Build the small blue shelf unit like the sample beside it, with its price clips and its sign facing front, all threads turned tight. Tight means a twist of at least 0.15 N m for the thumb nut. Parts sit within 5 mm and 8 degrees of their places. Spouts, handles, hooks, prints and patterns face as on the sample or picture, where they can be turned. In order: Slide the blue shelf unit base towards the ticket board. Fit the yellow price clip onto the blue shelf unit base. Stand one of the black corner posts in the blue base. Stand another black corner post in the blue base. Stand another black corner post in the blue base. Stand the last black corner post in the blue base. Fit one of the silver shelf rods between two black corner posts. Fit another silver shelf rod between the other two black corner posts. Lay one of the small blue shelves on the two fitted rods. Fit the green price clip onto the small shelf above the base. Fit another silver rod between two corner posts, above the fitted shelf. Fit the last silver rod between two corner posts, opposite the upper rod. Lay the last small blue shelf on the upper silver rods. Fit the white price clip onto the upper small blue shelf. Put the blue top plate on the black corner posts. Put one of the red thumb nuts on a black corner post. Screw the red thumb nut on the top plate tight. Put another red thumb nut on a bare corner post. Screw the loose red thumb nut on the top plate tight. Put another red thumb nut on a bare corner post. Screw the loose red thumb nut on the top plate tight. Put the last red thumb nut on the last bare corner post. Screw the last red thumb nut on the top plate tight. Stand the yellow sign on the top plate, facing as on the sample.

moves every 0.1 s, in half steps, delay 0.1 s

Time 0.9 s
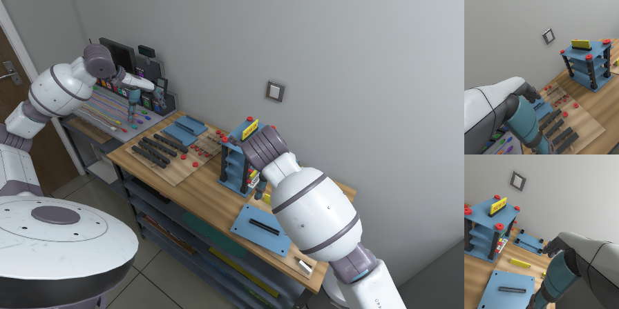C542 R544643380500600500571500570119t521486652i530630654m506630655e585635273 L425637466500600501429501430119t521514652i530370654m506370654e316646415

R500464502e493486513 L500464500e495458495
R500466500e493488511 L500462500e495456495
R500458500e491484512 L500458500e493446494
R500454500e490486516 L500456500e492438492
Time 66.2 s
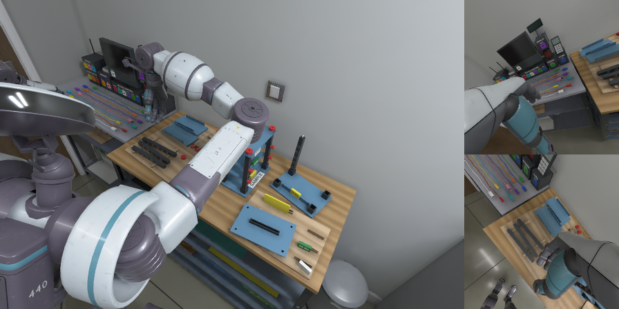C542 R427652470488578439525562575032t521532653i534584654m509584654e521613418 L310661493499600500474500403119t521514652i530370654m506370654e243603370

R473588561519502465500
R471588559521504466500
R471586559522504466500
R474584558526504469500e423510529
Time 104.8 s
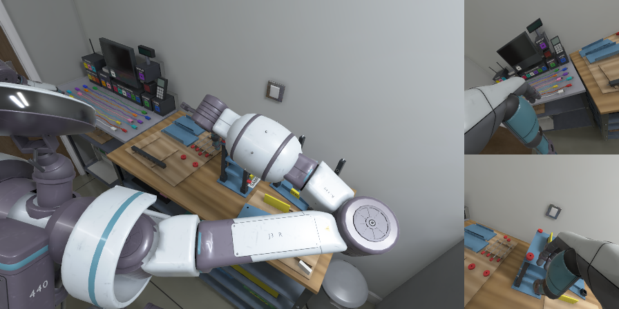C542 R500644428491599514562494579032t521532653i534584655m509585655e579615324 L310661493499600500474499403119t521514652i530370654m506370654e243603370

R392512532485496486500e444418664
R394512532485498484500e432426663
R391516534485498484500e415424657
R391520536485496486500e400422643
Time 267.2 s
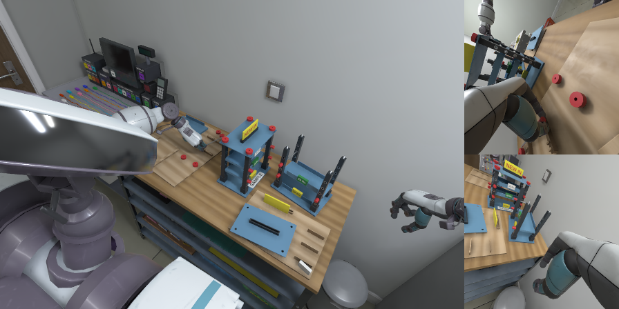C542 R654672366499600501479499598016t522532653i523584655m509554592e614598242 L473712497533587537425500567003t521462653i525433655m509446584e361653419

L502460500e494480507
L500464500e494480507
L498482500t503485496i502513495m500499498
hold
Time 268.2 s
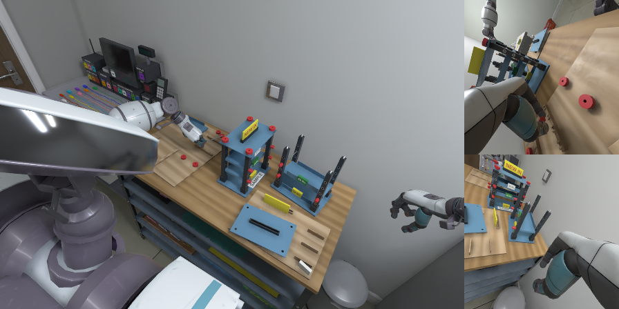C542 R654672366499600501479499598016t522532653i523584655m509554592e614598242 L473705497533587537426500567002t520461653i525432655m509445579e360649420

L500490500i503518493
L500490500t504479494
hold
hold
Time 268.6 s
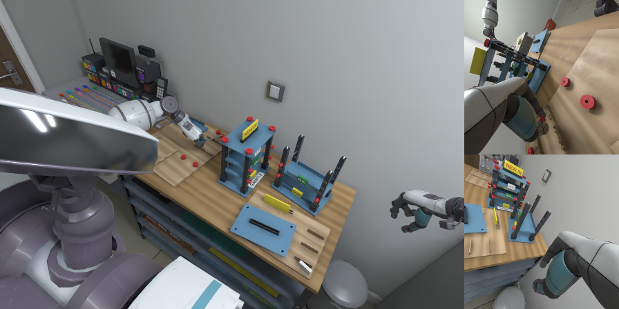C542 R654672366499600501479499598016t522532653i523584655m509554592e614598242 L473703497533587537426500567002t520461653i525432655m509444578e360649420

hold
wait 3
L509472481
L515440464502500500500
L518416451
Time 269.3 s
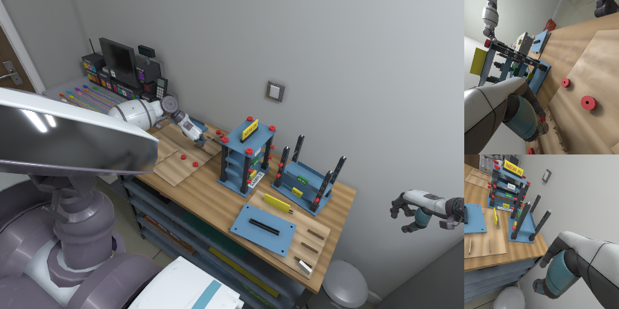C542 R654672366499600501479499598016t522532653i523584655m509554592e614598242 L474702496533587537426500567002t521461653i525432655m509444578e359648420

L519410445501500502500e475462502
L524406442503500503500t504482495i503517493e480460506
L524404442t504480494i503519492e485462505
L527408441502500500500e490468506
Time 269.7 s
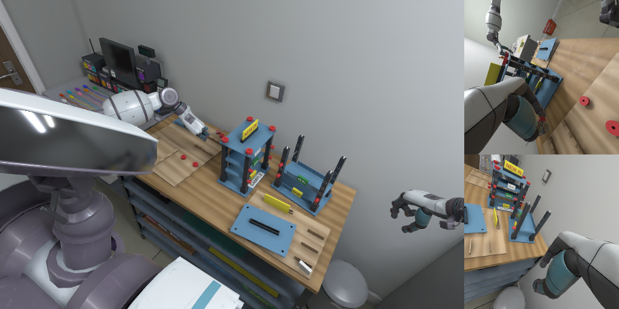C542 R654672366499600501479499598016t522532653i523584655m509554592e614598242 L478683485532586539425497567002t521461653i525432655m509444578e354641420

L527408441502500500500e496468507
L529414437504502501500e502472511
L534410436504502501500e509472513
L535418432503500503500e515474514
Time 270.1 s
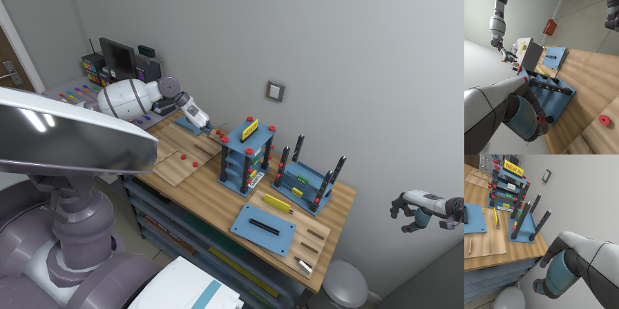C542 R654672367499600501479499598016t522532653i523584655m509554592e614598242 L484663471531585542425494566002t521461653i525432655m509444578e352634422

L537416431e521472515
L540426427503500503500e526476519
L543428424e534476521
L546432420506500501500
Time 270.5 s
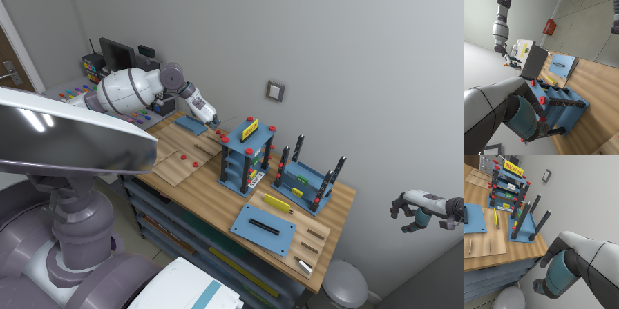C542 R654672366499600501479499598016t522532653i523584655m509554592e614598242 L492646456529585544425491566002t521461653i525432655m509444578e357628425

L548436419506502501500
L553448416505502503500
L557456415505500503500
L562464412505500503500
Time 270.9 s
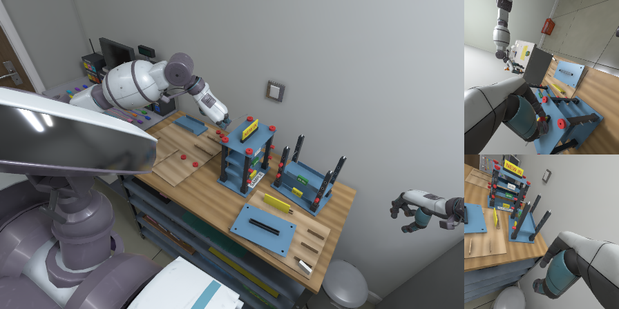C542 R654672366499600501479499598016t522532653i523584655m509554592e614598242 L502632439528584547426487566002t521461653i525432655m509444578e368623430

L563472410505500503500e583474524
L565482409508500502500e589474521
L567492409508500502500t504482495i503515494e597480517
L571504410507502504500t504488497i502510497e604488513
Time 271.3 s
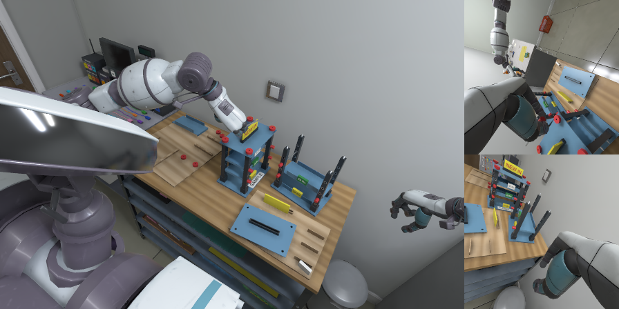C542 R654672366499600501479499598016t522532653i523584655m509554592e614598242 L516626420525582552426482565002t521461653i525432655m509444578e386618436

L570512412507502504500t503490498i501509497e607490507
L571528416506500501500t503491498i501508497e604498502
L571540420506500501500
L567548428506502501500t502489497i501510497
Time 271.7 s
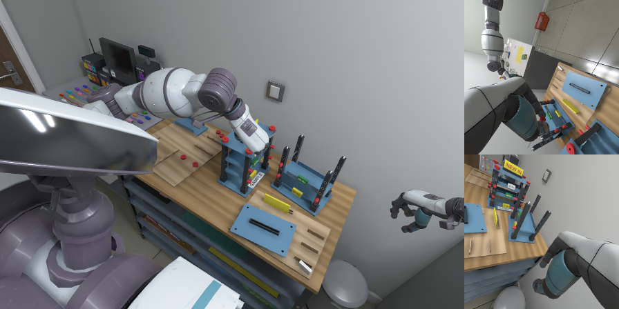C542 R654672366499600501479499598016t522532653i523584655m509554592e614598242 L531629402523580556427477564003t521461653i525431655m509444578e408616438

L565558433506502501500t502487496i502511496
L562572441504500501500t502485496i502514495
L558580446504500501500t502484495i503516494
L556586454504500501500t502482494i503517493
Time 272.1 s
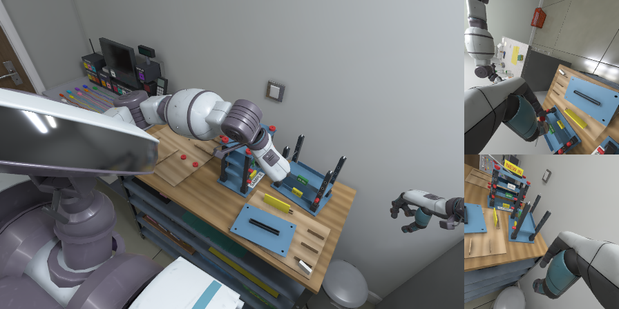C542 R654672366499600501479499598016t522532653i523584655m509554592e614598242 L545642387522578559427473563003t522461653i525432655m509444578e429621435

L553590457504502501500t502480494i503519492
L553592459504502501500
L552592461504500501500e555542470
L555592466504500501500t503480494
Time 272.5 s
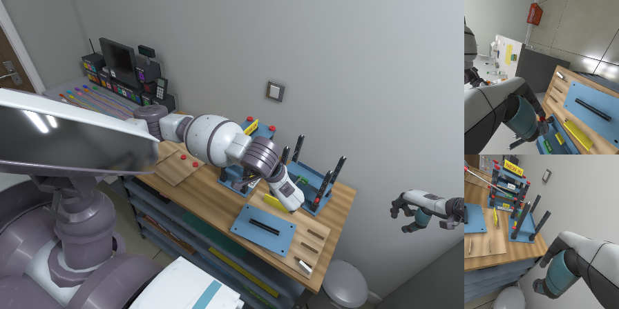C542 R654672366499600501479499598016t522532653i523584655m509554592e614598242 L557660378520577561428470562002t522461653i525432654m509444578e443630429

L559588475
L557574495502502500500
L549550512
L527524515
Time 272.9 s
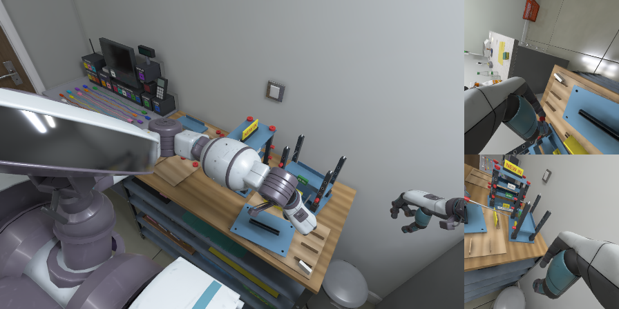C542 R654672366499600501479499598016t522532653i523584655m509554592e614598242 L570679373519575563428467561002t521461653i525432654m509444578e453639422

hold
L499500504t503483495i503516494
Lt502489497i502510496
Lt501491498i501508497
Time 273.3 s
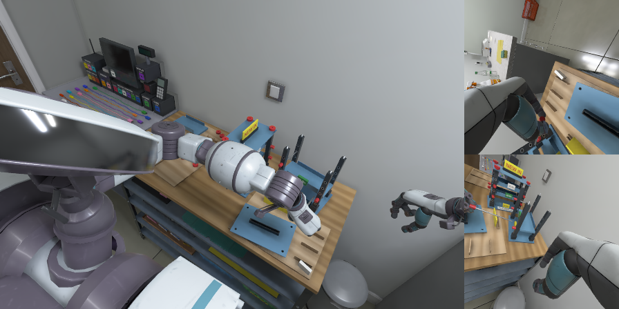C542 R654672366499600501479499598016t522532653i523584655m509554592e614598242 L573681375519575563428467561002t522461653i525432654m509444578e455640421

L500502500
hold
hold
hold
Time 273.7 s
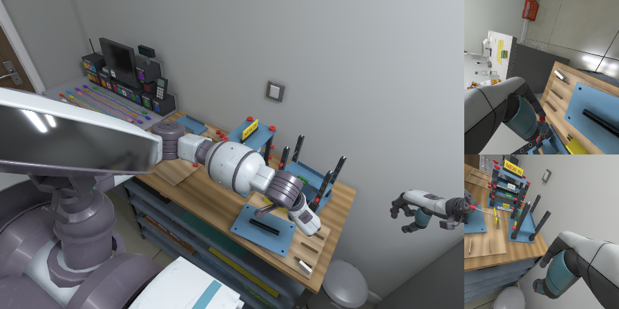C542 R654672366499600501479499598016t522532653i523584655m509554592e614598242 L574682375520575563428467562003t521461653i525431655m509444578e455640421

hold
L500500502508502492500
L500502502516506485500
L500502502521510480500
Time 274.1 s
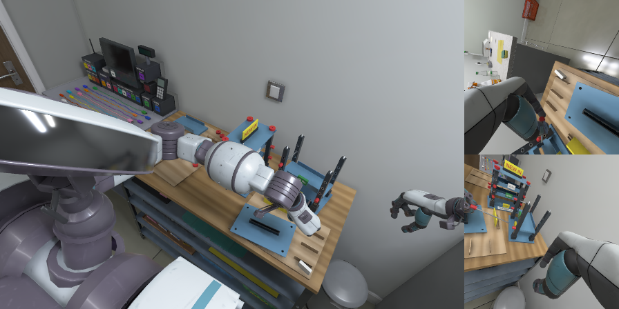C542 R654672366499600501479499598016t522532653i523584655m509554592e614598242 L574682375522573564428468561003t521461653i525431654m509444578e454640422

L500502502524510477500
L499502504524508479500
L499502504518508484500t502490497i502510497
Lt501491498i501509498
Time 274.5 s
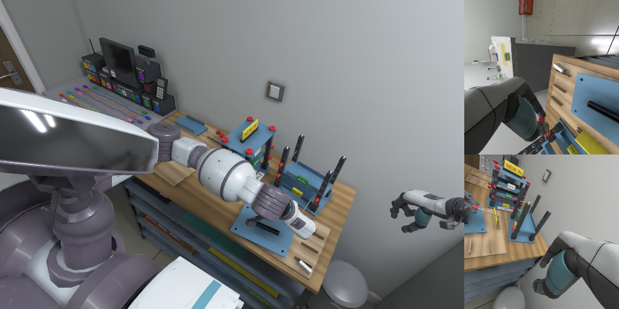C542 R654672366499600501479499598016t522532653i523584655m509554592e614598242 L574682376535558573427468560003t521461653i525431654m509444578e450643423

L500502500503502497500
Li501509497
hold
Lt500493498i501505498
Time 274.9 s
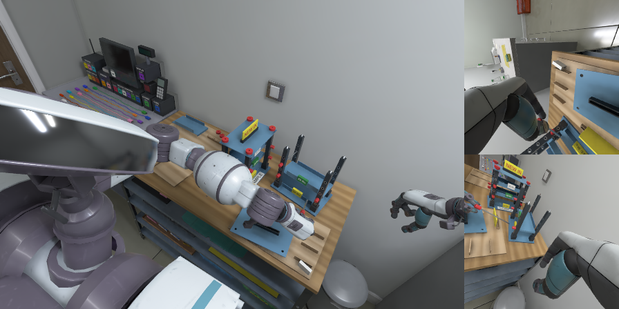C542 R654672366499600501479499598016t522532653i523584655m509554592e614598242 L574682376540553575427469561000t522456652i525437653m509444578e448644423

Lt500492498i501506498
Lt499501501i499496502m500502515
Lt499499501i499497502
Lt500498501
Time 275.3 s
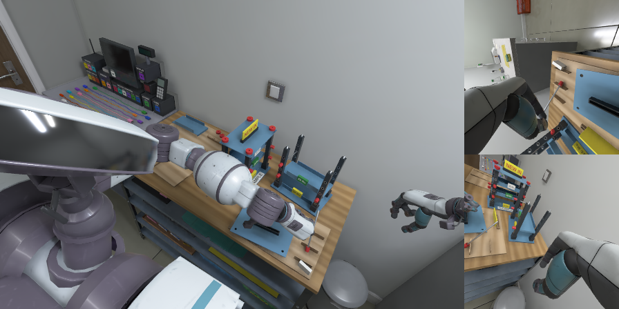C542 R654672366499600501479499598016t522532653i523584655m509554592e614598242 L574681376540553575427469561000t522454652i525437654m509445581e448644423

Lt500497501
Lt500496500i500501500
Lt500495500
Lt501492497i502509497m500500498
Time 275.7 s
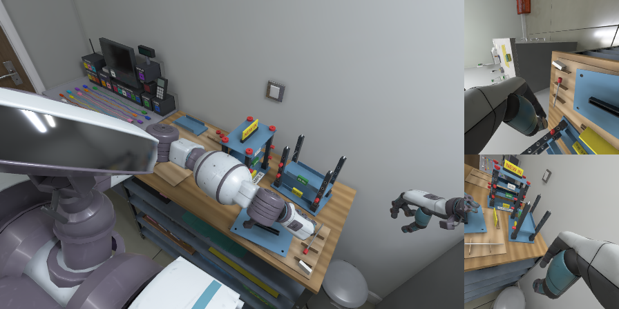C542 R654672366499600501479499598016t522532653i523584655m509554592e614598242 L574681376540553575427469561000t521452653i525434655m509446593e448644423

Lt502485495i503517494m500501496
Lt501493498i501508498
L502502499498500501500t500496499i500504499m500500497
L507510489489498502500t500501499i500498500m500499500
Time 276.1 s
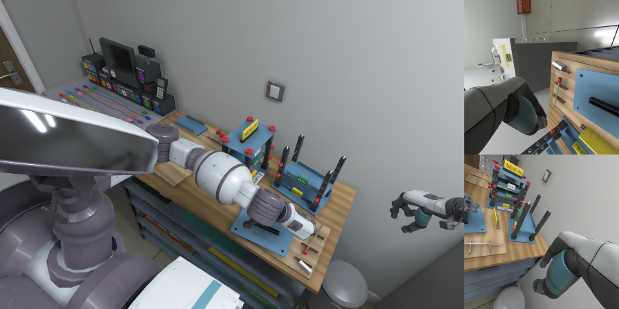C542 R654672366499600501479499598016t522532653i523584655m509554592e614598242 L574681376540553575427469561000t521450653i525436655m509447590e448644423

L511518478481496502500t500509500i499490501m500499502
L516528469473496500500t500513500i498485500m500499504e506528485
L519530465467496500500
L519534463465494500500
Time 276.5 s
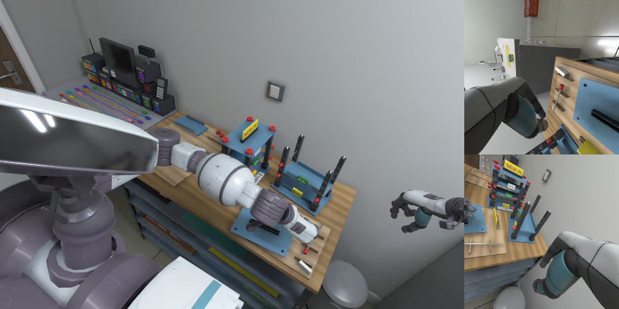C542 R654672366499600501479499598016t522532653i523584655m509554592e614598242 L576686372537563568426476563000t521458653i524428656m509446591e449648421

L519536465467494500500
L517540465467496500500
L516542467467496500500
L515546473473496500500
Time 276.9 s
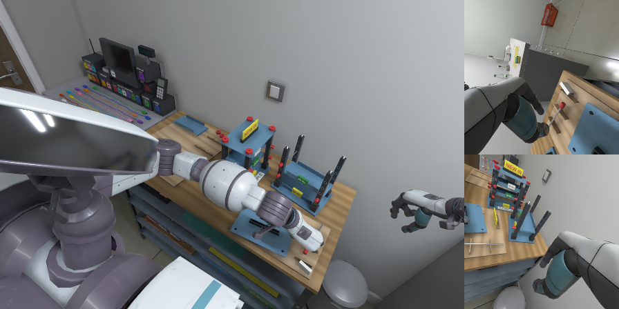C542 R654672366499600501479499598016t522532653i523584655m509554592e614598242 L580694364534578552423491564011t521464653i523420655m509445593e450657416

L510540482482498498500
L504526491
L500508498498500500500
hold
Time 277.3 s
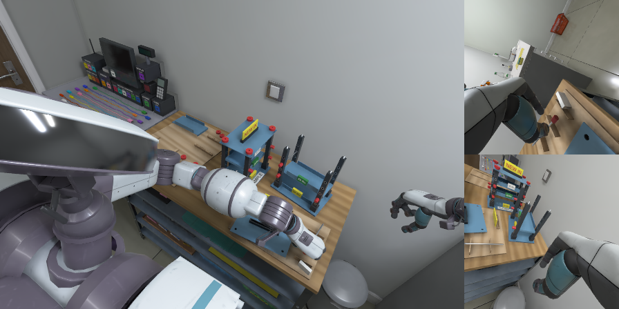C542 R654672366499600501479499598016t522532653i523584655m509554592e614598242 L583702359534585541422501563011t521464653i523420655m509445593e449665412

hold
hold
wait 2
L500522500
L502544500500502500500
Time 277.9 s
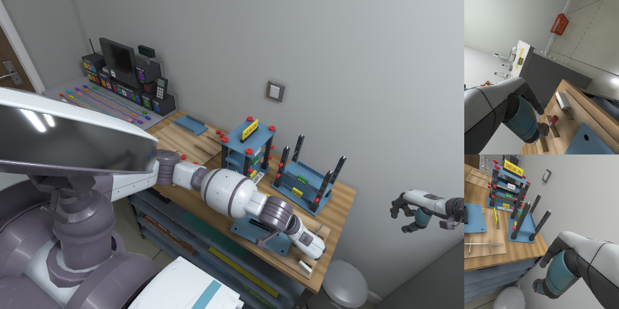C542 R654672366499600501479499598016t522532653i523584655m509554592e614598242 L583702359534585541422501563011t521464653i523420655m509445593e449664412

L500550500
L501538502e493512496
L500522500
hold
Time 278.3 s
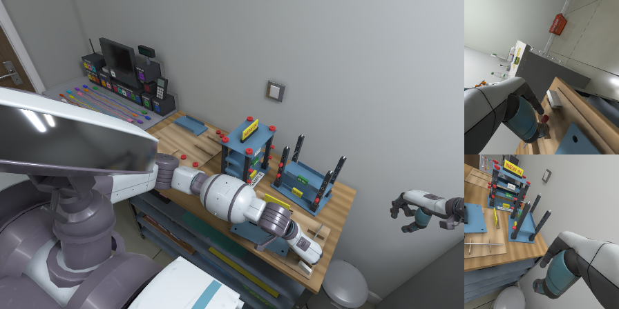C542 R654672366499600501479499598016t522532653i523584655m509554592e614598242 L583711359534585541423501563011t521464653i523420655m509445593e447668410

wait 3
Lt500499500
hold
hold
Lt501497500i501504500
Lt501495500i501506500
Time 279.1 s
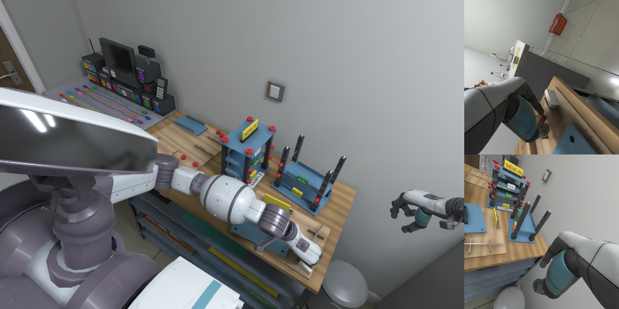C542 R654672366499600501479499598016t522532653i523584655m509554592e614598242 L583712359534585541423501563010t521463653i523420655m509445593e447668410

Li501506500
Lt500496500i501506500
Lt500496500i501506500
Lt500497499i500505498
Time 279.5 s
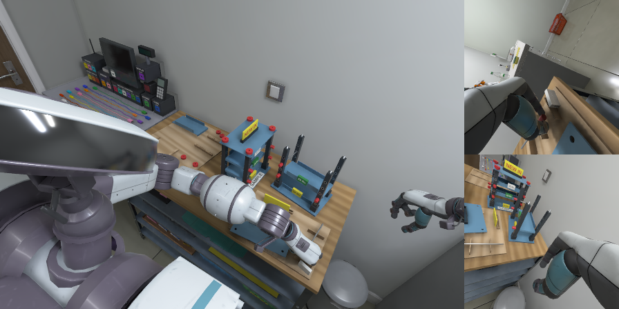C542 R654672366499600501479499598016t522532653i523584655m509554592e614598242 L583712359534585541423501563003t522459653i524426656m509445593e447668410

Lt501492497i501509496m500500497
Lt502487496i502513495m500501496
Lt501486496
Lm500500496
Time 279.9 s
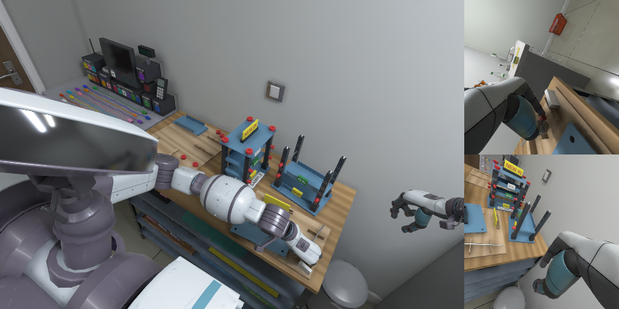C542 R654672366499600501479499598016t522532653i523584655m509554592e614598242 L583712359534585541423501563001t521458653i524428655m509445591e447668410

L500494500i502513496m500500496
L500482500t502487496m500500496
L500468500m500500496
L500456500
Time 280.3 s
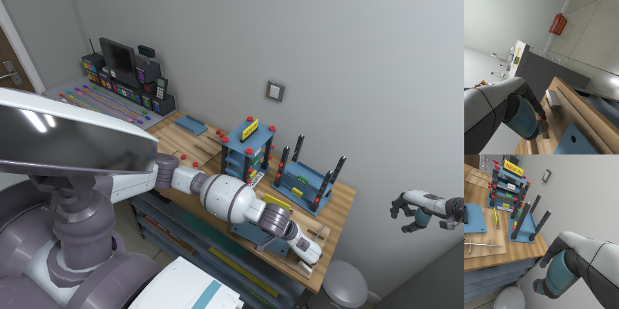C542 R654672366499600501479499598016t522532653i523584655m509554592e614598242 L583710359534585541423501563001t521458653i524428655m509446586e447668411

L500460500m500500496
L500478500
Lm500500497
hold
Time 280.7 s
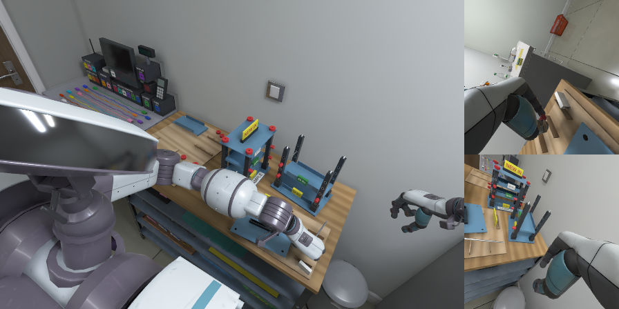C542 R654672366499600501479499598016t522532653i523584655m509554592e614598242 L583703359534585541423501563001t521458653i524428655m509446581e449664412

Lm500499498
hold
hold
hold
L488478514500500498500t503483494i503517493
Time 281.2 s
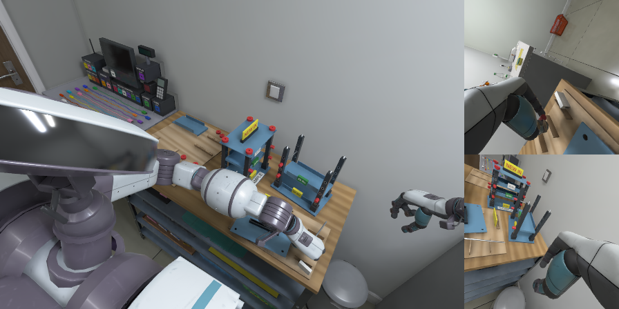C542 R654672366499600501479499598016t522532653i523584655m509554592e614598242 L583703359534585541423501563001t521458653i524428655m509445579e449664412

L477456527503502497500t503482494i503518493
L468438540505502497500t503481494i503519493
L462432546503502497500
L464426549503502497500e457450541
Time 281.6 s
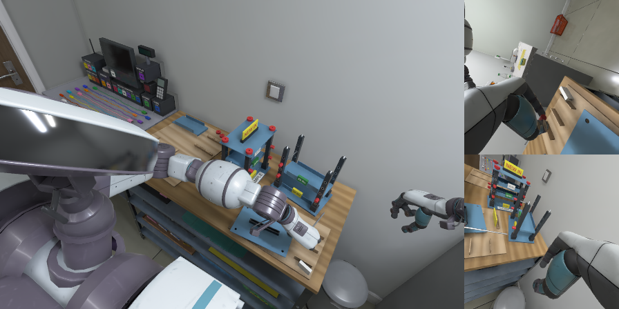C542 R654672366499600501479499598016t522532653i523584655m509554592e614598242 L578693365536583542423501564001t521458653i525428655m509445579e444660417

L468432550503502497500e462448538
L488448549502500499500
L506472545502500500500
L512488526
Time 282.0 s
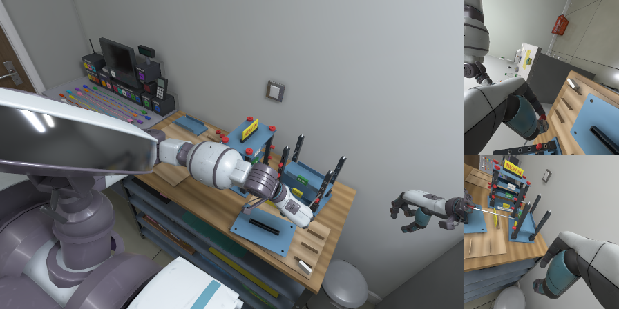C542 R654672366499600501479499598016t522532653i523584655m509554592e614598242 L573681376539581543424502565001t521457653i525428655m509445579e436651424

L506498510
hold
hold
hold
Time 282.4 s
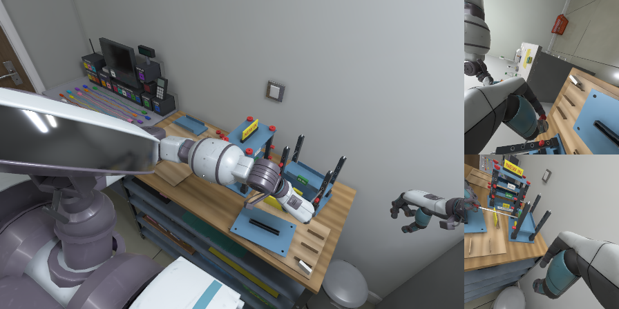C542 R654672366499600501479499598016t522532653i523584655m509554592e614598242 L574680378538581544424501565001t521457653i525428655m509445579e436649425

hold
L500500500
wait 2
L507500506500500498500
L514502512503498497500t504481494
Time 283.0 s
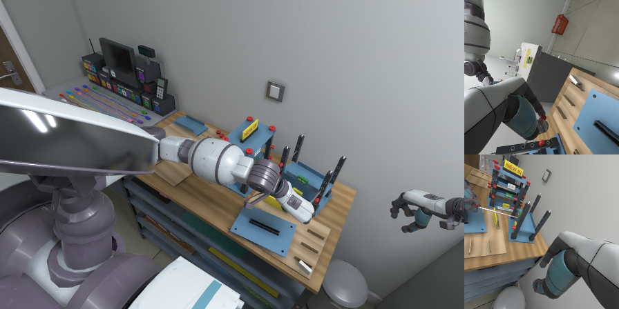C542 R654672366499600501479499598016t522532653i523584655m509554592e614598242 L574680378538581544424501565001t521457653i525428655m509445579e436649425

L517502516
L515500516
L510498511
hold
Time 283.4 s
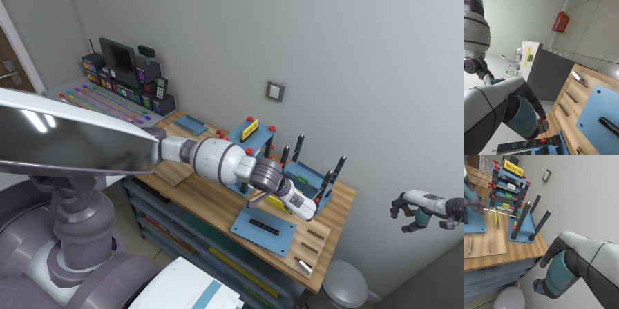C542 R654672366499600501479499598016t522532653i523584655m509554592e614598242 L577680381539580545423501564001t522457653i525428655m509445579e437649425

hold
hold
hold
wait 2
L513500513
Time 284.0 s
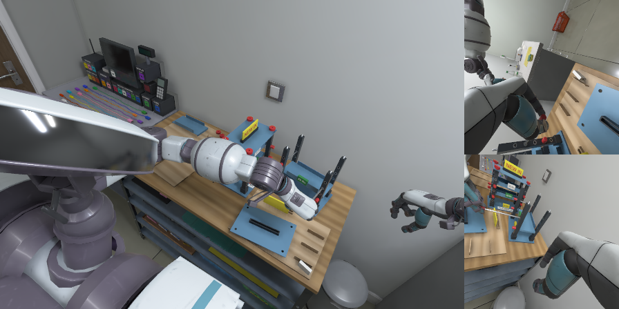C542 R654672366499600501479499598016t522532653i523584655m509554592e614598242 L577680381539580545424501564001t522457653i525428655m509445579e437648425

L526500527
L533500535
L533500535
L533500535
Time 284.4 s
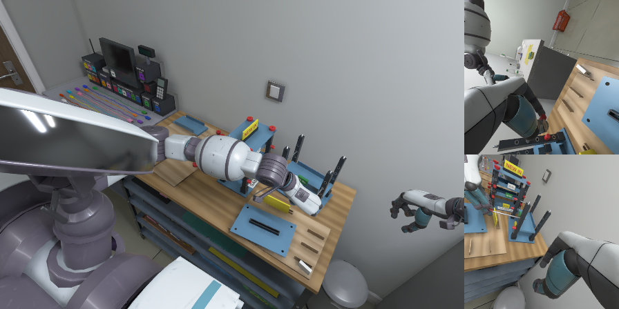C542 R654672366499600501479499598016t522532653i523584655m509554592e614598242 L583680387539580545424501564001t522457653i525428655m509445579e440647425

L531500534
L531498534
L531498534
L531500532e516484500
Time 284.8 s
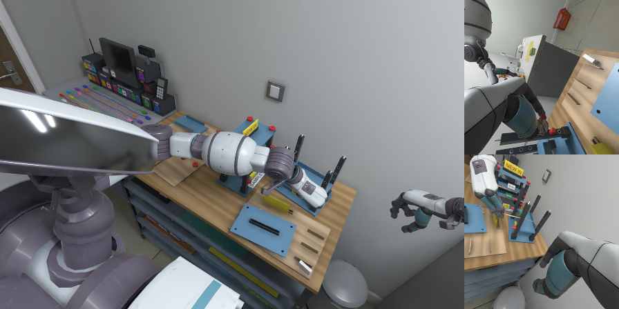C542 R654672366499600501479499598016t522532653i523584655m509554592e614598242 L590680395539580545424501564001t522457653i525428655m509445579e443645424

L528500529
L516498518
L505500505
hold
